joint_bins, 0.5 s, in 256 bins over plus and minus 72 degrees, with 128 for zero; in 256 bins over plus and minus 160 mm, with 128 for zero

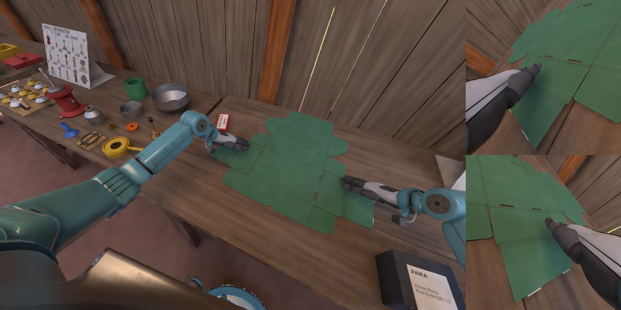R joints 30 39 -24 91 53 -65 -9, 522 -276 778, -11 5 -99, 88 47 -7, 30, tips 55 104 74, 27 143 97, 4 154 102. L joints 41 25 -28 79 48 -67 -13, 570 201 779, -11 -5 -99, -84 54 7, 29, tips 55 -104 74, 27 -143 97, 5 -154 101. Torso joints 282. Base. Head 20 50. Camera 150 26 1333, 61 22 -76, 34 -94 0

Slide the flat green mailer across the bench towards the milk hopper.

128 128 128 127 128 128 127 77 128 128 128 128 128 128 129 128 128 129 128 128 127 128 128 128 72 128 128 128 128 128 128 127 129 130 128 70 130 139 128 128
